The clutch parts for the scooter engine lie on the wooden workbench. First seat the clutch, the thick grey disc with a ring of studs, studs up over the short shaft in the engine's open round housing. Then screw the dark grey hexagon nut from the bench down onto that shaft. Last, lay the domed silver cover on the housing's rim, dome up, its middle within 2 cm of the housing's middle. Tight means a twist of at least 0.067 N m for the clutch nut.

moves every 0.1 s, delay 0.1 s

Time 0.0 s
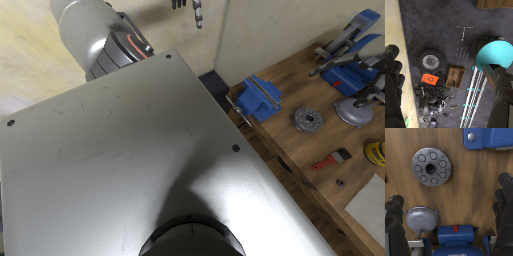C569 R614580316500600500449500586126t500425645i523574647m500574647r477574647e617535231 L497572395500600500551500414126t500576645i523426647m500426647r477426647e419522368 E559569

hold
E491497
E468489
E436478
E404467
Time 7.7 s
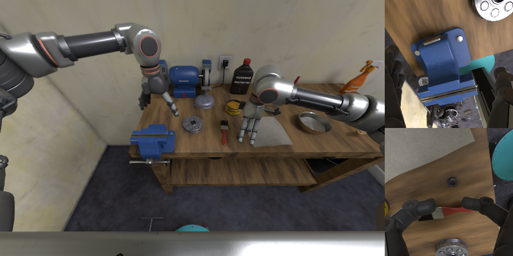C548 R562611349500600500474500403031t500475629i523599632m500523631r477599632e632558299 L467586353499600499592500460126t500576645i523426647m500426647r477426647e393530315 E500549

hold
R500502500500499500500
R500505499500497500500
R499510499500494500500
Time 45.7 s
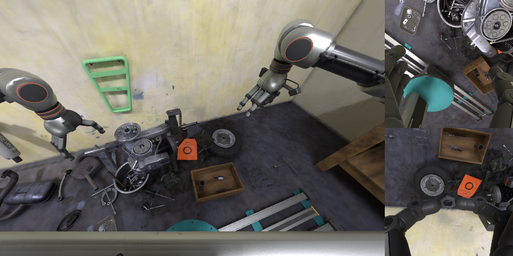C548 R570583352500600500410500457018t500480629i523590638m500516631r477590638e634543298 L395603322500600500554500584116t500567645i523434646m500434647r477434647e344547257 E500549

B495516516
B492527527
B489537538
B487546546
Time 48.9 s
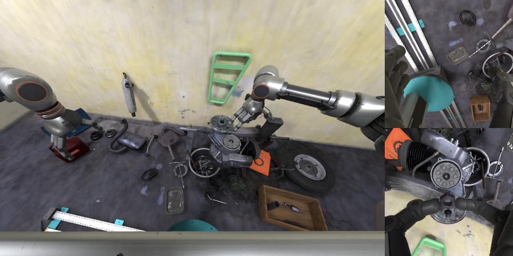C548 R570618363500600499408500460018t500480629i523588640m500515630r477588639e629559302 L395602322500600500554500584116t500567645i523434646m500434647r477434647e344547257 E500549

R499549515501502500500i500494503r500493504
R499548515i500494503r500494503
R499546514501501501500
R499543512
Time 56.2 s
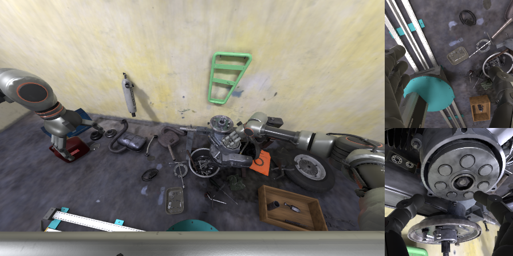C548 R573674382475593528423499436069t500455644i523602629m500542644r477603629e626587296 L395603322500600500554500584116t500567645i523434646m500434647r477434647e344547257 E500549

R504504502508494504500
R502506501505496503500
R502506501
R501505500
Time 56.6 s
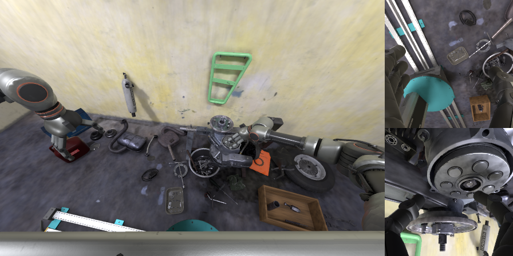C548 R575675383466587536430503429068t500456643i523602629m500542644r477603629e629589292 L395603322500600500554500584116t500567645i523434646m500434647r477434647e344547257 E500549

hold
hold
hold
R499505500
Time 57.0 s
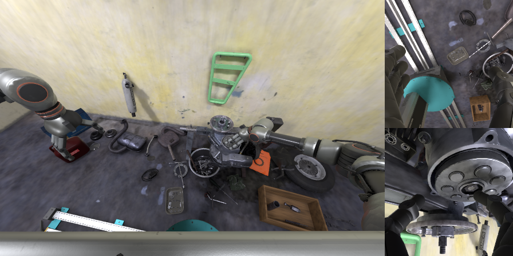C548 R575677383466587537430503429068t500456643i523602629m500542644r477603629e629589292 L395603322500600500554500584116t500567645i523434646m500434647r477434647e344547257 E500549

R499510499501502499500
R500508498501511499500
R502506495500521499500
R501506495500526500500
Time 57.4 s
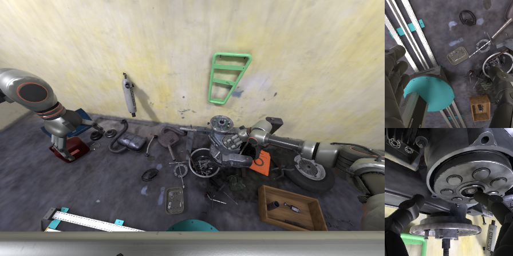C548 R575678383471587541422503437068t500456643i523602629m500542643r477603629e629591292 L395603322500600500554500584116t500567645i523434646m500434647r477434647e344547257 E500549

R502505495500527499500
R502505495500527499500
R502505496501527499500m500501502
R502505495501527499500
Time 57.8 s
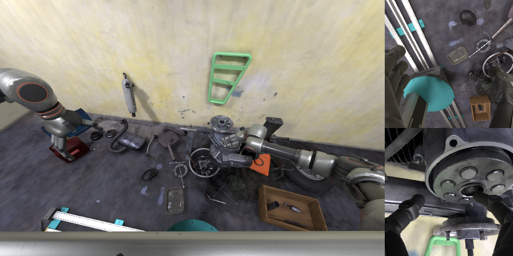C548 R576678381488587548404502472068t500456643i523602629m500542643r477603629e628599286 L395603322500600500554500584116t500567645i523434646m500434647r477434647e344547257 E500549

R502502495500525498500
R501496498500516498500
R500491502501503499500
R499491507501480499500e511482505
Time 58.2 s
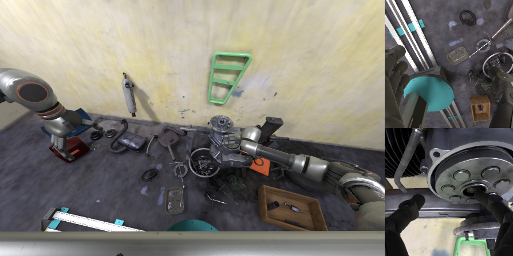C548 R577678379502587549400503499069t500456643i523602629m500544645r477603629e625605284 L395603322500600500554500584116t500567645i523434646m500434647r477434647e344547257 E500549

R497496509500460499500
R497500509500455500500m500499499
R498502508500458501500
R499503506499466501500e498472522
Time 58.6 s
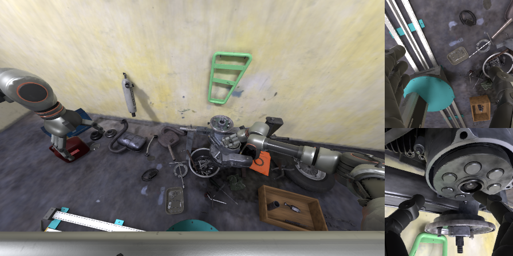C548 R575676382480587546411504454069t500456643i523602629m500543645r477603629e629595288 L395603322500600500554500584116t500567645i523434646m500434647r477434647e344547257 E500549

R500507504499482501500e494485517
R501510501498499500500
R501508497498514500500
R501507495499523500500
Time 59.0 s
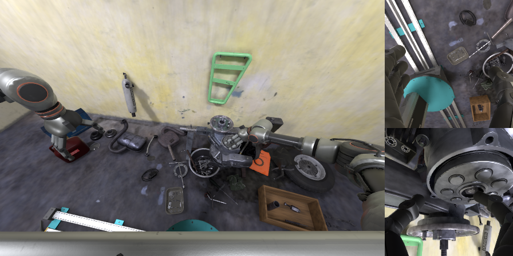C548 R575678384468587537426502432068t500456643i523602629m500542643r477603629e628588294 L395603322500600500554500584116t500567645i523434646m500434647r477434647e344547257 E500549

R501506494501526499500m500501502
R502506495502527499500
R502505495501527499500
R502506495501527499500m500502502
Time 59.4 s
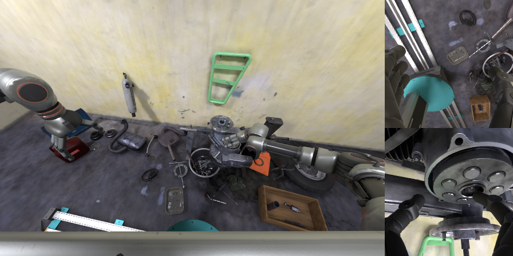C548 R576678382481587546408501460067t500456643i523602629m500541643r477603629e629595288 L395603322500600500554500584116t500567645i523434646m500434647r477434647e344547257 E500549

R502506494501528498500m500503502
R502503494501524498500
R502496497501513498500
R500492502500496498500m500503502
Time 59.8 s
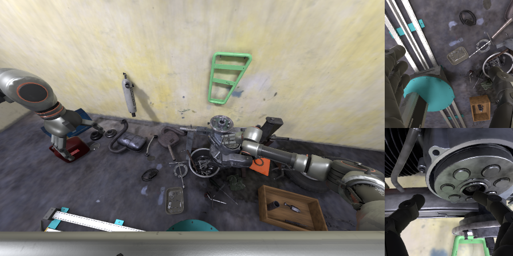C548 R577678379499586550400501497067t500457643i523602629m500542644r477603629e626603285 L395603322500600500554500584116t500567645i523434646m500434647r477434647e344547257 E500549

R497493507500472499500m500501500
R496497509499456499500m500499499
R498500509499456499500m500498499
R499502508499460500500
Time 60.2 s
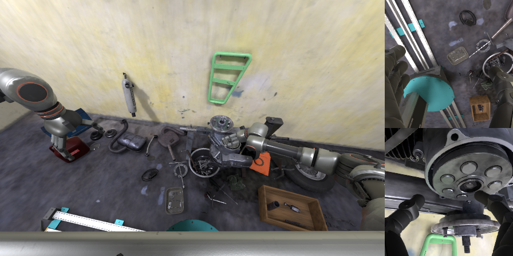C548 R575676382480587545410502456069t500456643i523602629m500543645r477603629e629596287 L395603322500600500554500584116t500567645i523434646m500434647r477434647e344547257 E500549

R500505506499471500500
R500509503498487501500
R500511499498503501500
R501508495499517500500
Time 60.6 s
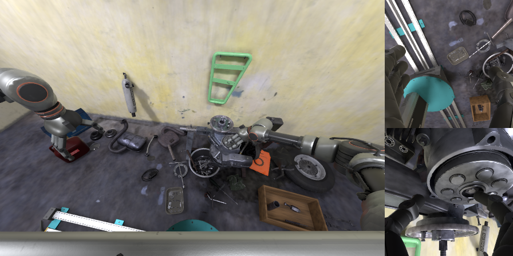C548 R575678384466587535429500429069t500456643i523602629m500543644r477603629e628588295 L395603322500600500554500584116t500567645i523434646m500434647r477434647e344547257 E500549

R502508493500525500500
R501507494501527500500
R501507495502527499500
R502506495502527498500
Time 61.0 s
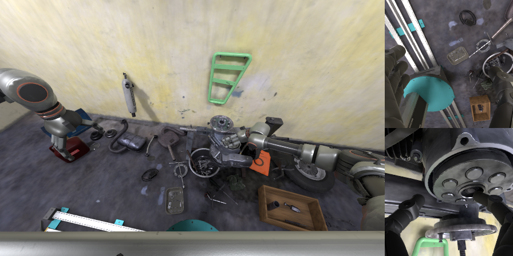C548 R575679382478587545409498458067t500456643i523602629m500541643r477603629e629593290 L395603322500600500554500584116t500567645i523434646m500434647r477434647e344547257 E500549

R503506494502527498500m500501502
R502506493502527499500
R502501495501521499500m500502503
R502493498
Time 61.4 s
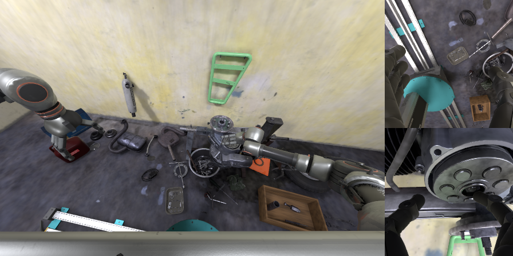C548 R576679380496586551400498495067t500457643i523602629m500541644r477603629e627602285 L395603322500600500554500584116t500567645i523434646m500434647r477434647e344547257 E500549

R499491503500489498500
R497494508499465498500m500500499e511473511
R497499510498455498500m500499499
R498501509498457499500
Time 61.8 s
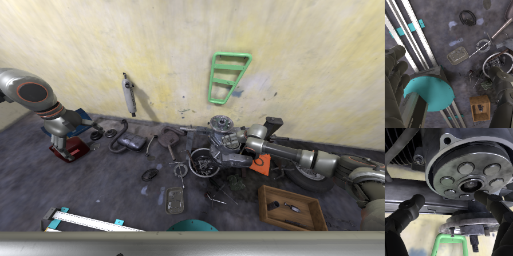C548 R576676381484587547406501466069t500456643i523602629m500543645r477603629e629598286 L395603322500600500554500584116t500567645i523434646m500434647r477434647e344547257 E500549

R499501508498462499500
R499499505499476500500
hold
hold
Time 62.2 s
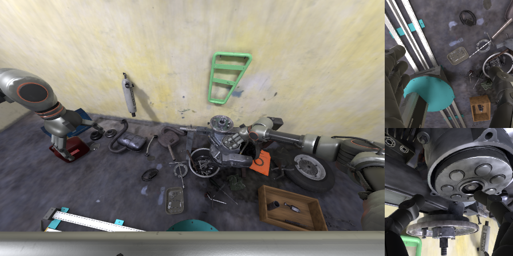C548 R575677384466587534430500429069t500456643i523602629m500543645r477603629e628587295 L395603322500600500554500584116t500567645i523434646m500434647r477434647e344547257 E500549

hold
R499508500499499500500
R500515500498500500500
R501512498498510500500
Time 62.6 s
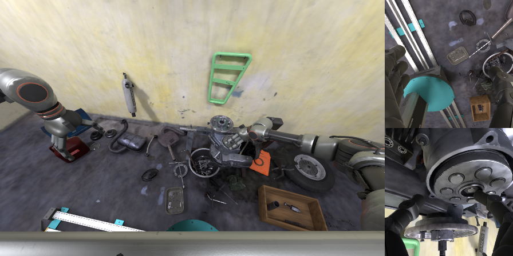C548 R574678384465588533431500428069t500456643i523602629m500543645r477603629e627587295 L395603322500600500554500584116t500567645i523434646m500434647r477434647e344547257 E500549

R502510494500521500500
R501509494502526500500
R501508494502527500500m500500501
R501508494502527499500
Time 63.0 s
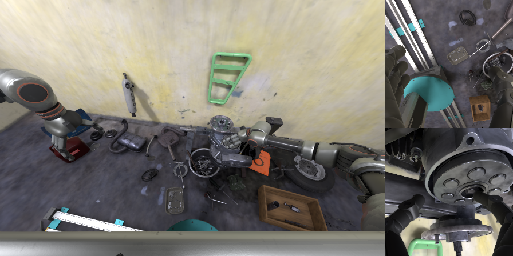C548 R575679382474587541412497452068t500456643i523602629m500542644r477603629e628591292 L395603322500600500554500584116t500567645i523434646m500434647r477434647e344547257 E500549

R502506495503527499500
R502505496504528498500
R502504495503526498500m500500502
R501497497502516498500
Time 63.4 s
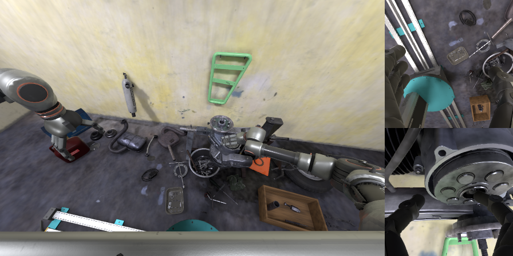C548 R577680380492586551401497489068t500456643i523602629m500543643r477603629e628600285 L395603322500600500554500584116t500567645i523434646m500434647r477434647e344547257 E500549

R500489501501503498500
R498490507499481498500
R497494510497461499500
R497500509497456499500m500500499e505462525
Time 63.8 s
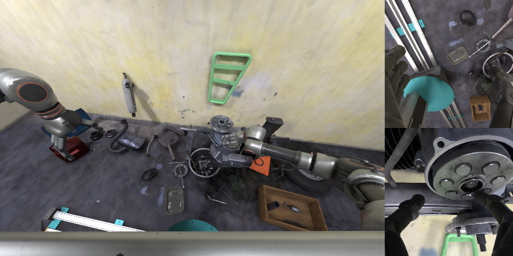C548 R576677381487586549403499477068t500456643i523602629m500542645r477603629e628599285 L395603322500600500554500584116t500567645i523434646m500434647r477434647e344547257 E500549

R499501508497460499500
R500502508497466498500
R499508505498480499500
R499513501498495501500
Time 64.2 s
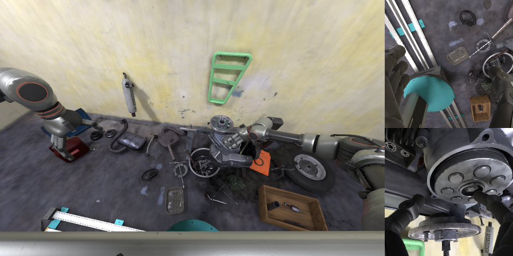C548 R575677383467588534427499432068t500456643i523602629m500542645r477603629e628585296 L395602322500600500554500584116t500567645i523434646m500434647r477434647e344547257 E500549

R501511497499511501500
R502510494500522500500
R502509493502526500500
R501509493503527500500m500500502
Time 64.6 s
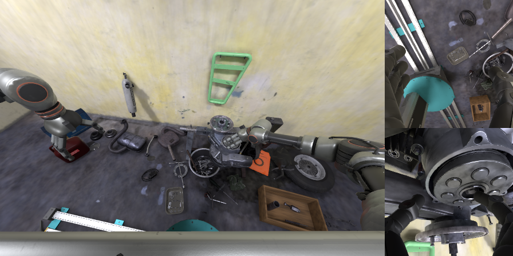C548 R575679383470588537417496444068t500456643i523602629m500542643r477603629e627587295 L395603322500600500554500584116t500567645i523434646m500434647r477434647e344547257 E500549

R501508493503527500500
R502508494503527499500m500501503
R503508494504527498500m500502503
R503505494504525498500m500502503
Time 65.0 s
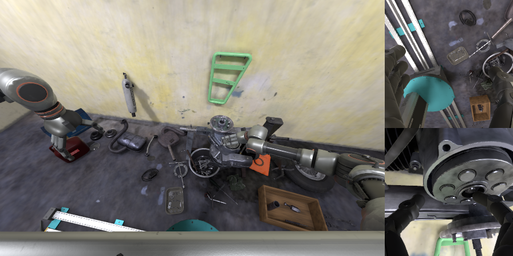C548 R576680381486586549402495480067t500457643i523602629m500541643r477603629e629596288 L395603322500600500554500584116t500567645i523434646m500434647r477434647e344547257 E500549

R502496497502515498500
R500489501500501498500m500501502
R497489507498480498500
R496493510497462499500
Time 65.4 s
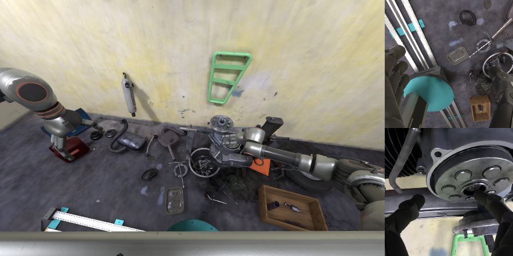C548 R577678379494585552400496495069t500457643i523602629m500543646r477603629e628600284 L395602322500600500554500584116t500567645i523434646m500434647r477434647e344547257 E500549

R497499510496457498500m500499499
R498501509496460498500m500499498
R498502507497466498500
R499509504497480499500
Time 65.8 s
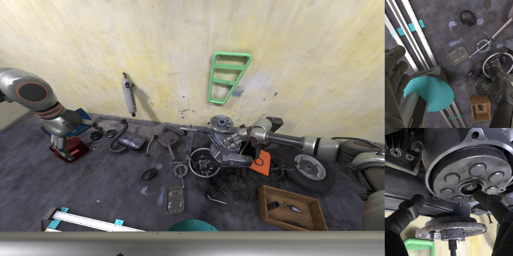C548 R575677383468588534423497436068t500456643i523602629m500542645r477603629e628587294 L395602322500600500554500584116t500567645i523434646m500434647r477434647e344547257 E500549

R499514501497495501500e489501509
R501511497499511501500
R503510494501522501500
R502509492502526501500m500499502
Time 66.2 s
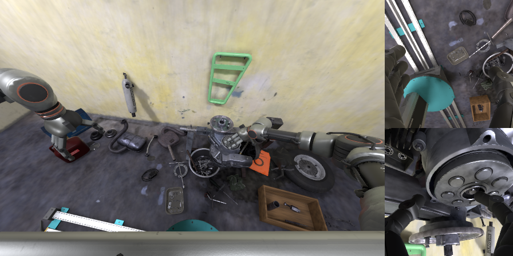C548 R575680384466588533423494436069t500456643i523602629m500543643r477603629e626585298 L395603322500600500554500584116t500567645i523434646m500434647r477434647e344547257 E500549

R501509493503526500500
R501509493504527499500m500500503
R502509493504527499500
R503509493504527499500m500501503
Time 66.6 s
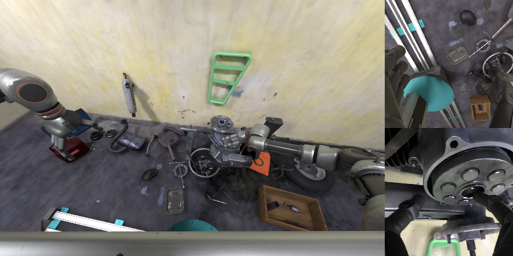C548 R576680382480586547405493471067t500457643i523602629m500541643r477603629e629592290 L395603323500600500554500584116t500567645i523434646m500434647r477434647e344547257 E500549

R502506493504525498500m500502503
R502498496503515498500
R500491501501501498500m500501503
R498491507498480497500
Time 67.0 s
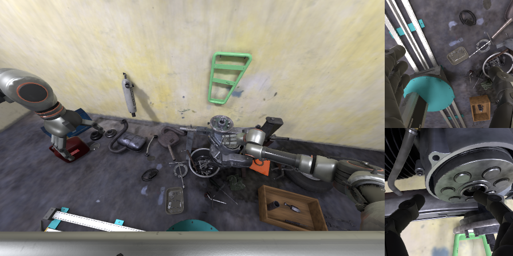C548 R577679379493584553400494496068t500457643i523602629m500542645r477603629e629600284 L395603322500600500554500584116t500567645i523434646m500434647r477434647e344547257 E500549

R496495509495463497500m500500499
R497499509495459498500
R498501508495461498500
R498500507496465497500m500500499
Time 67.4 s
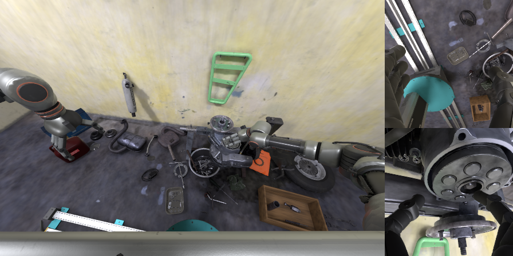C548 R575677382472588539415496448068t500456643i523602629m500542645r477603629e630589291 L395603322500600500554500584116t500567645i523434646m500434647r477434647e344547257 E500549

R498499505497477498500
hold
hold
R500500499500500500500
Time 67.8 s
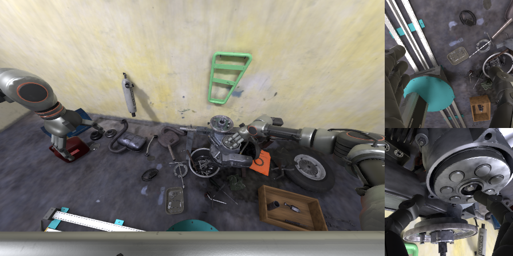C548 R575677384464589528432495427068t500456643i523602629m500542644r477603629e625583299 L395603322500600500554500584116t500567645i523434646m500434647r477434647e344547257 E500549

hold
R500501500
R500508500499500500500
R500516500499501501500
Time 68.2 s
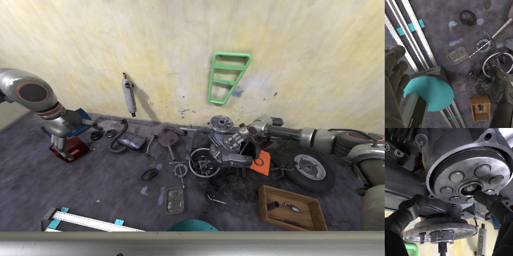C548 R574678384464589527432495427068t500456643i523602629m500542644r477603629e625583299 L395603322500600500554500584116t500567645i523434646m500434647r477434647e344547257 E500549

R502513498500510502500
R503511494501521502500
R502510493503526501500
R501510493504527500500m500499503
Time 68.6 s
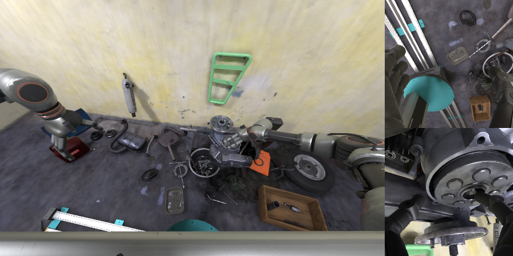C548 R575680384467588535419492443069t500456643i523602629m500543642r477603629e626585298 L395603322500600500554500584116t500567645i523434646m500434647r477434647e344547257 E500549

R501509493504527500500
R502509493505526500500
R503510493505526499500
R503509493504526498500m500502503
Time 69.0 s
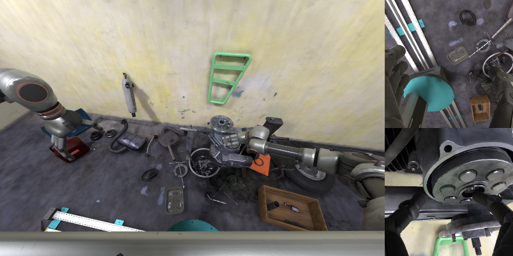C548 R576680381481584550403491478067t500457643i523602629m500541643r477603629e630594288 L395603322500600500554500584116t500567645i523434646m500434647r477434647e344547257 E500549

R502500495503517497500
R501491500501505497500
R498490506498485497500m500501502
R496494509495466497500m500501500
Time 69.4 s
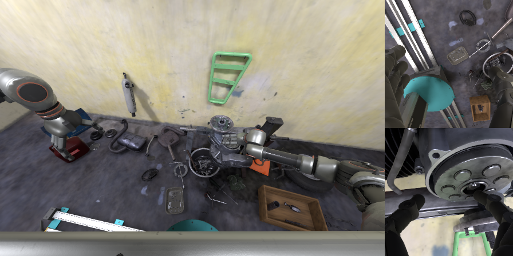C548 R577678379490584554400493493069t500457643i523602629m500543646r477603629e629600283 L395603322500600500554500584116t500567645i523434646m500434647r477434647e344547257 E500549

R497499509494460498500m500499499
R499500509494462498500m500499498
R499500508495464497500
R497504506496472498500
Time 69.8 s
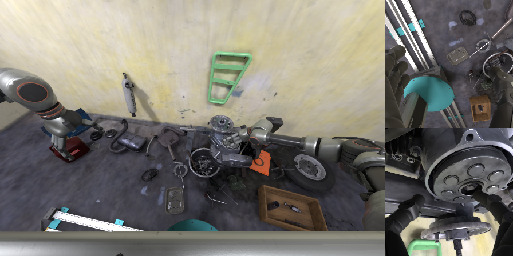C548 R575678382469588538416494446068t500456643i523602629m500542645r477603629e629586294 L395603322500600500554500584116t500567645i523434646m500434647r477434647e344547257 E500549

R497513503496486499500
R500515500498502500500
R503512495501517501500
R502511493503524502500
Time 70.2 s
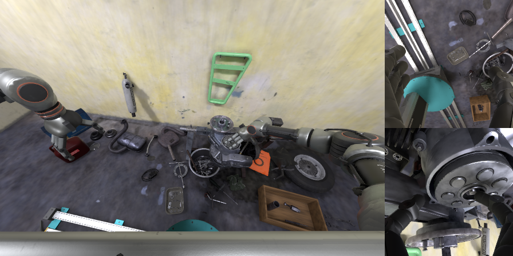C548 R575680384463589528427492432070t500456643i523602629m500544643r477603629e624584301 L395603323500600500554500584116t500567645i523434646m500434647r477434647e345547257 E500549

R501511492504526502500m500498502
R501510492504527501500m500498503
R501510492505527500500
R502510493505527499500
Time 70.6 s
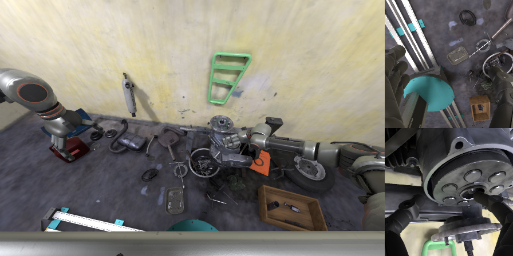C548 R576680382471586542409489460068t500456643i523602629m500542642r477603629e629589293 L395603322500600500554500584116t500567645i523434646m500434647r477434647e344547257 E500549

R502508493506527498500m500500503
R501502496505522498500
R501492499
R499488503499494497500
